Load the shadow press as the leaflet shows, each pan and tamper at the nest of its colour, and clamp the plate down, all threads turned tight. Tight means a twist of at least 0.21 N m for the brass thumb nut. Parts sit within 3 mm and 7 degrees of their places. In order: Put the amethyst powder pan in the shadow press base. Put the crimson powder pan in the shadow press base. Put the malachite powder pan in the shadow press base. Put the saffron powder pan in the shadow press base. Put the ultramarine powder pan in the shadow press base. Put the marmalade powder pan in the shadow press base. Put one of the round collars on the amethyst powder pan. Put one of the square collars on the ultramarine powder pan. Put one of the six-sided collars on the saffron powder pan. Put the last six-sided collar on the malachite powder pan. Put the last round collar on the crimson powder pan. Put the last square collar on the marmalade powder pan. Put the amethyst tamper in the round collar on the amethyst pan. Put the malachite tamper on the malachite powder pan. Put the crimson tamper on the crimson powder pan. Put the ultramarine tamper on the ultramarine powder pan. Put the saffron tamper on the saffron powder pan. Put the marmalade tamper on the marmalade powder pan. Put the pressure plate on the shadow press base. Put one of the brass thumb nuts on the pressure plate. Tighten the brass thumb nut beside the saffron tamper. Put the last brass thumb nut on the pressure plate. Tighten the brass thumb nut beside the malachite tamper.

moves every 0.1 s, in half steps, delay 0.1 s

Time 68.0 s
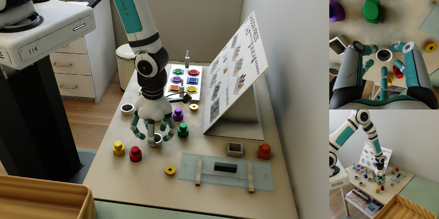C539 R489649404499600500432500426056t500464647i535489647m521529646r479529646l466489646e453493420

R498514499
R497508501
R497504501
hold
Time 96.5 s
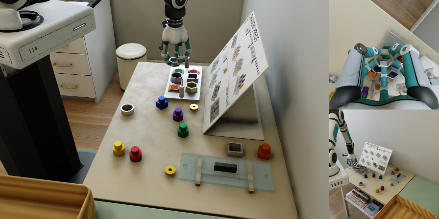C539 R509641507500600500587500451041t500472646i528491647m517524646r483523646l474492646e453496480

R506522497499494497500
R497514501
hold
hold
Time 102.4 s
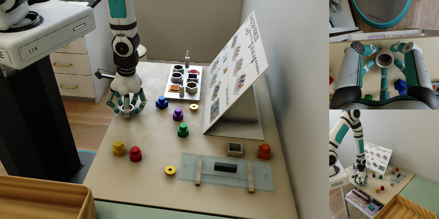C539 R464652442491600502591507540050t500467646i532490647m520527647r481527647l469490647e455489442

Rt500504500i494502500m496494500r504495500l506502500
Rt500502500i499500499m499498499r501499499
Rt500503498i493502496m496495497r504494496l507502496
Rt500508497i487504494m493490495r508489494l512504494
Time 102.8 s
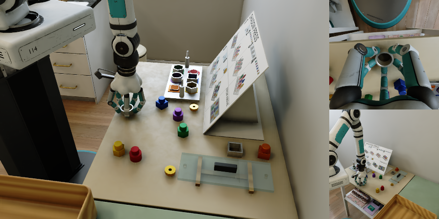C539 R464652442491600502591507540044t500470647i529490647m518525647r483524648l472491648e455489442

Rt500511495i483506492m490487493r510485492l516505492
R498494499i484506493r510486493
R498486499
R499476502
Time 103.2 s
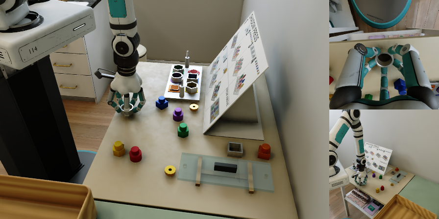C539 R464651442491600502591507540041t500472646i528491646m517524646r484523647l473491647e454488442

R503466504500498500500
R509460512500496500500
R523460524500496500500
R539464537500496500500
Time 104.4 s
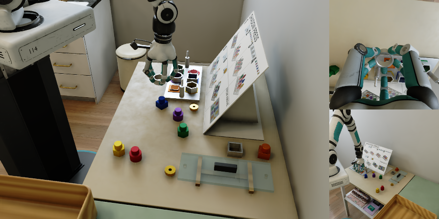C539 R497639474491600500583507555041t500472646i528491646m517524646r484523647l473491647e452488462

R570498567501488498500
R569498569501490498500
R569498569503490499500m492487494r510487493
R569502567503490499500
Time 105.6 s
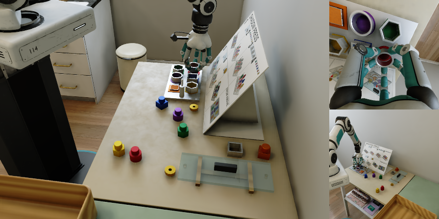C539 R528645504491600499575507566041t500472646i528491646m517524646r484523647l473491646e465512477

hold
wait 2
R498506499
R500512500i486507494m492487493r509487493
R500510500
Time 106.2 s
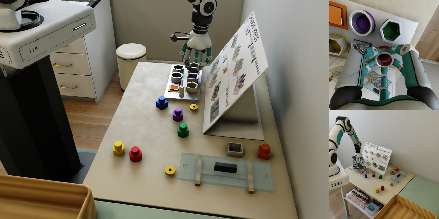C539 R528646504491600500575507566041t500472646i528491646m517524646r484523647l473491646e465512477

R498506499
R496504498
R496504498
R498504499
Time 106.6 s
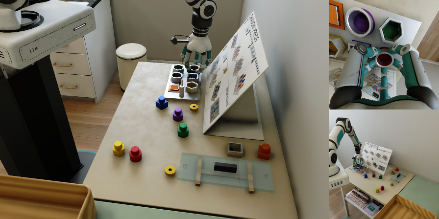C539 R529649503491600500575507566041t500472646i528491646m517523646r484523647l473491646e466514477

R498504499
R498504499
hold
hold
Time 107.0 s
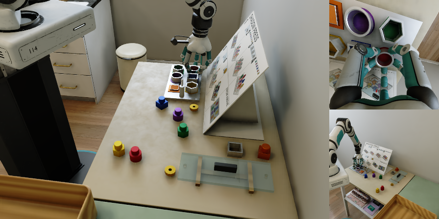C539 R529649503491600500575507566040t500472646i528491646m517523646r484522646l474491646e466515477

R498500499t500505498i492503497m496493497r505494497l508502497
R498498499t500501500i499500500m500500501r500500501l501500500
Rt500499500i501500500m500501500r500501500l499500500
R496498500m500501500r499501500
R496496500t500499499i501500499m500501499l499500499
R497492501
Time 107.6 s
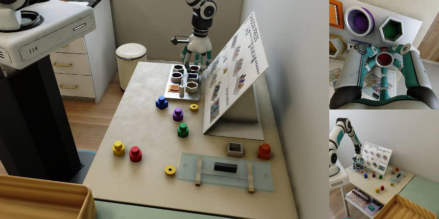C539 R529649504491600500575507566045t500470646i530490647m518525647r483524647l472491647e466515477

R498486499t500496500i503499500m502502500r498502500l497499500
R498478499t500497500m502502500r498502499l497499500
R496474498
R498476499r498502500l498499500
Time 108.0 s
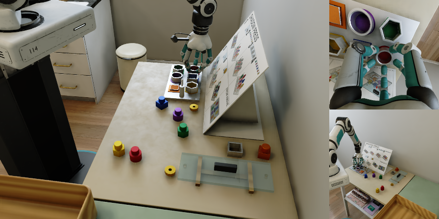C539 R529646504491600500575507566049t500467646i532490647m520527646r481526646l469490646e466513477

hold
hold
Rt500499501
Rr500501500
R496494498t500500501i498501500m499499500r501499500l501501500
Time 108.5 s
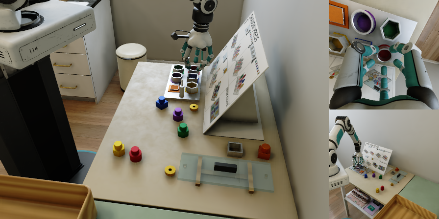C539 R529644504491600500575507566052t500466647i532489647m520527646r480527647l468489646e465511477

R496482491t500505500i495502500m497497500r503496500l504502500
R495472479t500506500r503496500
R494470452500502500500t500506500i495502500m497496500r503496500l504501500
R493474424501504498500t500505500i495502500m497496500r503496500l504501500
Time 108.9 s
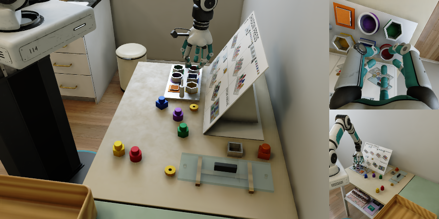C539 R528639498491600500575507566043t500471647i528491647m518525646r483524647l471491646e463507473

R494482406499504497500t500506500i495502500r503496500l504501500
R493488399498506499500t500506500i495501500m497496500r503496500l504501500
R492492398498506499500t500506500i495501500m497496500r503496500l504501500
R492496398499506497500t500506500i495501500m497496500r503496500l504501500
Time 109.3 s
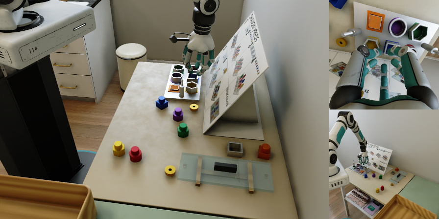C539 R527637476493600500578506563031t500478647i522493647m515520647r486519647l476492646e462500462

R492498396499506497500t500506500i495502500m497496500r503496500l504502500
R492498396498506499500t500506500i494502500m497496500r503496500l505502500
R493496399498506499500t500506500i494502500m497496500r503496500l505502500
R492498398499506497500t500506500i494502500m497496500r503496500l505501500
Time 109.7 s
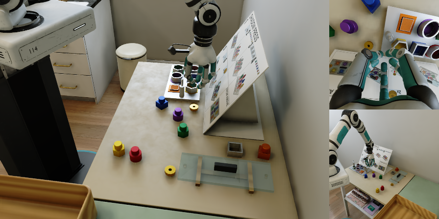C539 R526636453494600500581505559020t500485647i517495647m511516647r489515647l480494647e462498450

R492498398499506497500t500506500i494502500m497496500r503495500l505501500
R492498396498506499500t500506500i494502500m497496500r504495500l505501500
R492498396498506499500t500506500i494502500m497495500r504495500l505502500
R492498398499506497500t500506499i492502500m497495500r504495499l505502500
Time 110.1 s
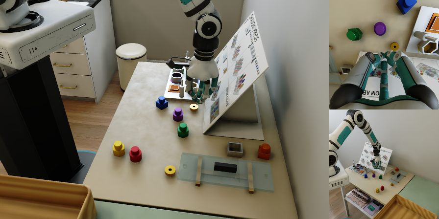C539 R525637430495600500583504555008t500491648i512497648m508512647r493510647l485495647e461497438

R493498399499506497500i491502501m497495500r504495500l506502500
R494498397499506497500m496494499r505494501l506502499
R492498396499506497500m495492500l507502498
R492498398499506497500m494492500l509503501
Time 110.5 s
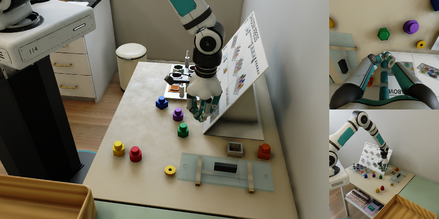C539 R524636410497600501586502551004t500492648i510498652m507510649r494508650l487496648e460498429

R496496398498506499500t500505497i491502496m494492498r504494497l509503499
R503496402498506499500t500507496i488503494m494491492r506491495l509503494
R517498414499506497500i489503495m494492492r506492496
R532498433i489504495m494491492r506492496
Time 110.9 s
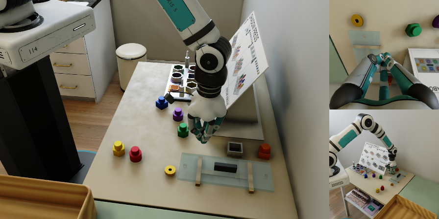C539 R526636385498600501588501547002t500493648i509499651m506510650r495506650l488496650e459504416

R548500467498504499500t500506497
R561500501498504499500t500505497m493490494
R572498532499504497500i491503496
R578500549l508503495
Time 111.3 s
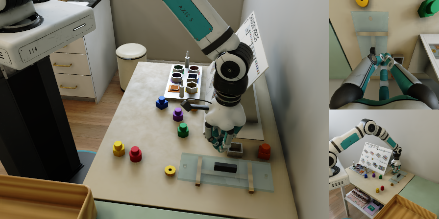C539 R537637383499600500589501545001t500493647i509499651m506511650r495505650l488496649e463510415

R573504551t500504497i491504496r505493496
R559508543
R539512528t500504497r504493496
R521514516t500504497m493490494
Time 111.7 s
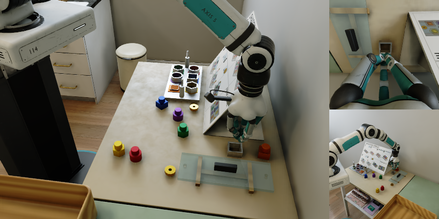C539 R552638393499600500590501544002t500493647i509499651m506511650r495505650l488496649e469521420

R506508506i492504496
R500500500i492505496l508504495
Rt500504497m492490494l507504495
Rm493490494
hold
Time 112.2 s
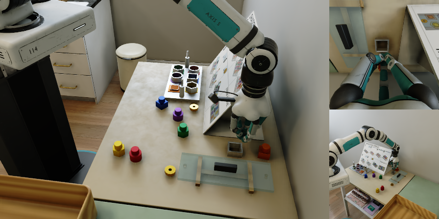C539 R554640394499600500590500544001t500492646i509499651m505511650r495504650l487495648e471524421

hold
Ri493505496
Rt500504498l507504496
Rm493490494r504494496
Rt500503497l506504496
R496496498r503494496
Ri493505496
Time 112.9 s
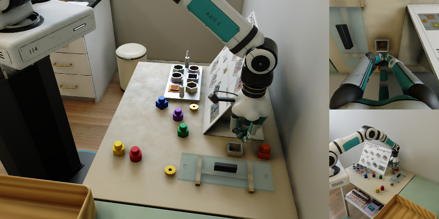C539 R554640394500600500590500544002t500492645i509499651m505510650r495504650l487495648e471524421

Ri494505496
Rl506504496
R491504500499500497500r504494497
R481514497i494505497l505504496
R478518495
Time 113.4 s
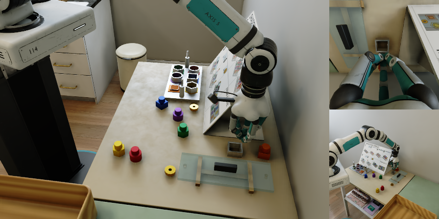C539 R553640394500600500590500544001t500492645i509499651m505510650r494504650l487495648e471524421

R480522496500502500500
R483524498t500494500i500504499m496493499r501498499l498502499
R492524498t500497500m495492499l501503499
R498520499l500503499
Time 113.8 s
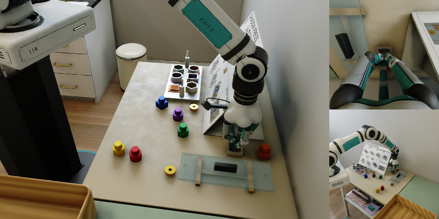C539 R549646393500600500590500543003t500490645i510499651m505511651r494504650l485495647e471525420

R498514499t500498500l501502499
R497510501t500499501i499503499r501499499
R496508500t500500501l500502499
R496508500t500500501l499502500
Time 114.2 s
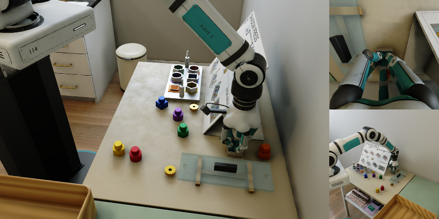C539 R550649393501600500590500543004t500488645i511499651m504510652r494504650l486495647e471526420

Rt500502500r502499499l498502500
Rt500503500m497493497l497501501
Rl496501501
Rt500503500l491500501
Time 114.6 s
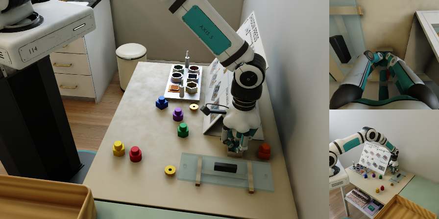C539 R550650393501600499590500543003t500489646i511499651m504510652r494504650l486495645e471527420

R497504501t500503500r501499499
R502504501502498501500t500504500m498493497r501499500l489499502
R508502502t500504500l487499503
R514502503t500501499i497504497m497491496r503498498l490499502
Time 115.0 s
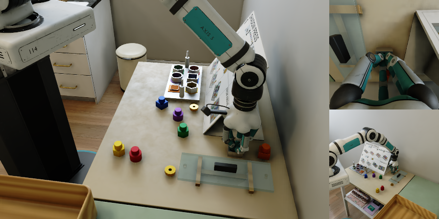C539 R550650393500600500590500544001t500492647i511499651m503509651r492503650l484494643e471527420

R514502503t500503497i494505496m495489495r505495496l494501501
R512502504m496489495l495501502
R506502501
R502500501
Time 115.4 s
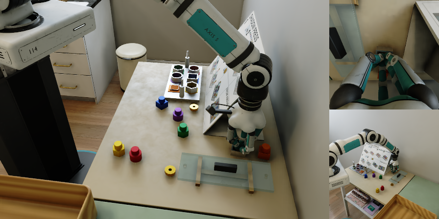C539 R554650394500600500590500544000t500492646i511499651m502507650r492501649l481494642e473531420

R497498501r505497497
R498492499m498491496
R498482499r505497497
R496472498l499501501
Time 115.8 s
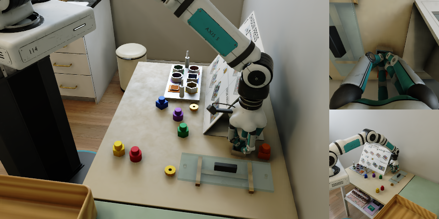C539 R554649394500600500590500544000t500492646i511500651m501506650r490500648l478494645e472530421

R496474500m500492497r505498498
Rr505498498
Ri494504496
R498498499m501492497r505498498l502501499
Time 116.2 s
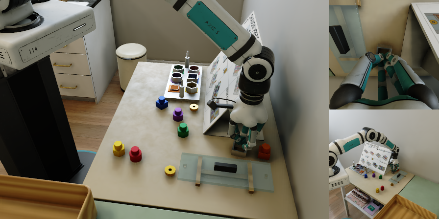C539 R554646394500600500590500544000t500492646i511500651m500505649r490500648l477494645e472528421

Ri494503496r504498498
R497492501502498501500t500500499i497502498m503496498r498498499l500500499
R497482501504492502500t500487501i511498501m513508502r490511502l492497501
R496472498504484502500t500474502i528492500m522521502r480525501l483495502
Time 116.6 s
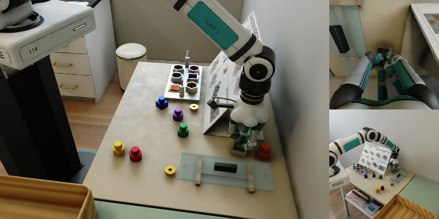C539 R554645394499600501589500546001t500491646i512500650m500504649r489499648l476494645e472528421

R496468498505476503500t500471501i532491497m525528498r480529500l482494501
R496474498507472504500i524491496m520525498r487526497l487496500
R495488497507472504500i512494497m510515497r496516498l495497500
R495504497505476503500i503497498m504507498r501508498l499499500
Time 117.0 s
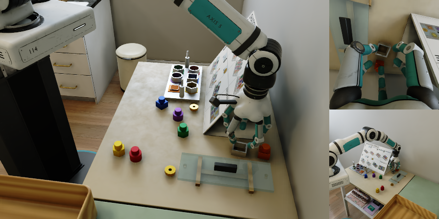C539 R554639394496600505579500561060t500462647i541491648m524528648r471527647l459488646e471526420

R496514498504484502500i499498499l501499500
R498514499502492501500m499501499r502501500
Ri498499500r502501500l502500500
R496498500500498500500r502501500
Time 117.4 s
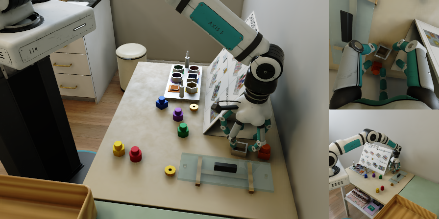C539 R553642394494600507572499569065t500460647i541488647m525532647r473532647l460487646e472530419

R496498500i498500500r502500500
hold
Ri499500500
Rm499500500r501500500l501500500
hold
Ri499499500r501500500
R497504501498502499500r501500500
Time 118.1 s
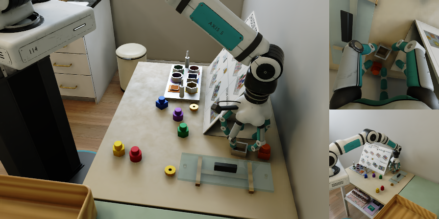C539 R553642394494600507572500570064t500460647i539488647m524532646r476533647l462488646e472530419

R497516501496502498500
R498522499492500498500i499500500
R498522499492500498500
R497520501493502496500
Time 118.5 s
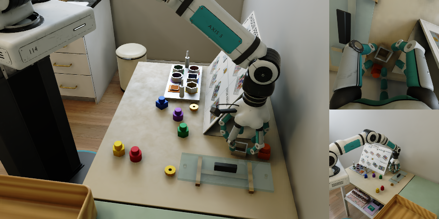C539 R553646394495600503572502569064t500460647i538487647m524532646r476533647l462488646e472531420

R496520500495502497500
R498516499
R498512499
R496510498
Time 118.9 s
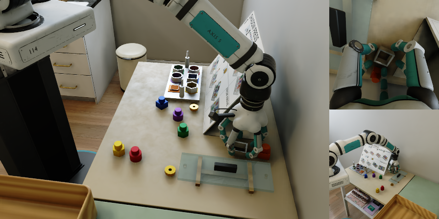C539 R553650394496600500573503568064t500460647i538488647m524532646r476533647l462488646e473533421

R496508500
R498504499
hold
hold
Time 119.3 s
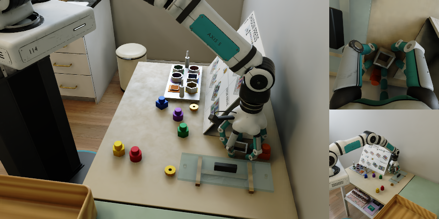C539 R553652394496600500573503568064t500460647i538488647m524532646r477532646l462488646e473535420

Rt500502500i498501500m499499500r501499500l501500500
Rt500506500i495502500m497496500r503496500l505501500
R496498500t500509500i492503500m495493500r505493500l508502500
Rt500511500i490503500m493491500r506491500l510503500
Ri489504500m493491500r507490500l511504500
Rt500506500i495502500m497496500r503496500l507502500
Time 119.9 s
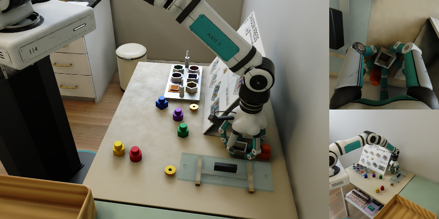C539 R553652394496600500573503568046t500470647i530490647m519526647r482526647l469490647e473535420

Rt500502500i500500499m500501500r503496500l499500500
Rt500504498i494502497m496495497r502497498l506502497
Rt500507497i487504495m492489495r506492496l512504495
Rt500510495i483505493m490486493r508489493l516506493
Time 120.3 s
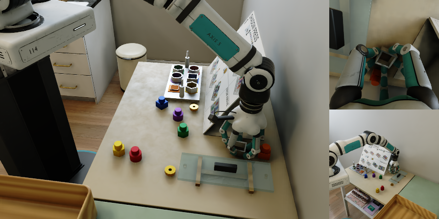C539 R553652394496600500573503568041t500473647i529491647m518525647r484523647l470490647e473535420

R498496499t500508497i487504495m492488495r507491495l513505495
R498488499
R496478498t500507497i487504494m491488494
R489470492500496500500i486505494m491487494l513505495
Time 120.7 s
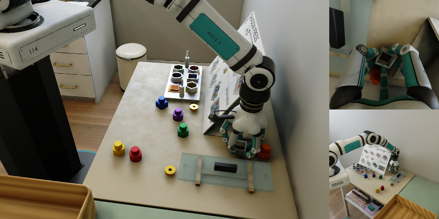C539 R553650394496600500573503568039t500474647i528491647m518525647r484521646l471490647e473533421

R480464482500492500500r508492496
R469458470500488500500t500508496r508492495
R456454460500484500500i485505494m491486493l514505494
R447450451500478500500m490486493r509491495
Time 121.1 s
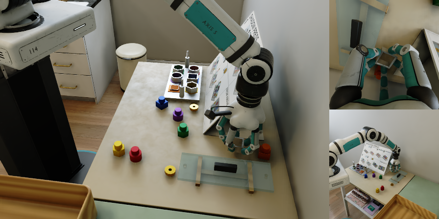C539 R547642387497600499566503575039t500474646i528491647m518525647r484521646l471490647e469522418

R441446445500474500500
R435442444500472500500i484505493
R433442448500470500500t500509496i483506492m489484492r510490494l516506493
R435444469502470501500t500510496
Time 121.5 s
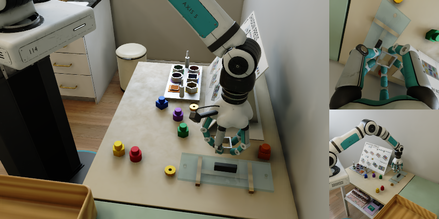C539 R533630375498600499548502587039t500474646i528491647m518525647r484521646l471490647e460508413

R438448496502472501500
R449460532500472500500m489485492
R460472562500470500500
R475482584499468502500
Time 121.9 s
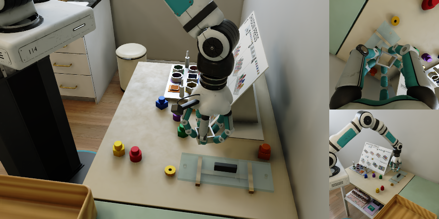C539 R522621381498600499527502596039t500475646i528491647m518525647r484521646l472491647e452494417

R485490594499466502500
R488496598502464501500
R491498597502462501500
R491498597500464500500t500509496r511490493
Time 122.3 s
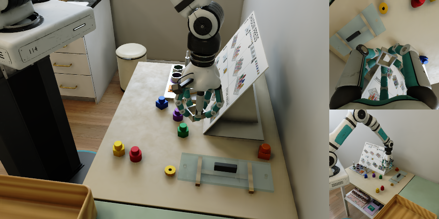C539 R520620403498600498500502600039t500475646i528491647m518525647r484521646l472491647e450488428

R491498597500464500500
R491498597502464501500
R491498597503464499500
R490498599501462498500
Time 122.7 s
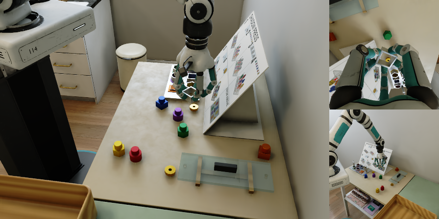C539 R519620422499600497475503597039t500475646i528491647m518525647r485522646l472491646e449485436

R486496602500462500500
R482498604502464501500
R482498606502466501500
R478498604500466500500
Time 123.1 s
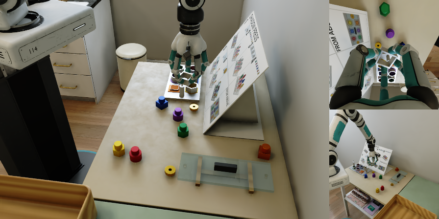C539 R515620449499600497446503584039t500475646i528491647m518525647r485522646l472491646e447482449

R473502601500468500500
R470514589502472501500
R474530574502476501500
R480556555500482500500i483507492r511491494l515505494
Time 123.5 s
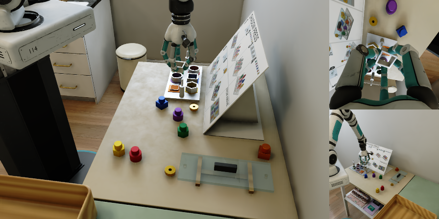C539 R510624469500600496429503570039t500475646i528491647m518525647r485522646l472491646e447482459

R485576537500488500500
R491578520
R493566508
R496548503
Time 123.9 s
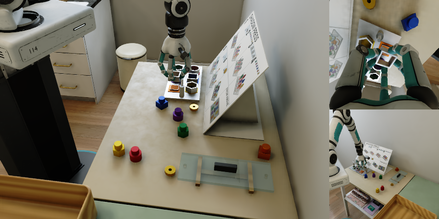C539 R508641474499600496425503566039t500475646i528491647m519525647r485522646l475489646e455492464

R498530499i483508492m488484491r511490493l509508495
R496514498501500498500t501508496r511489493l507509496
hold
Rt501508496l506510496
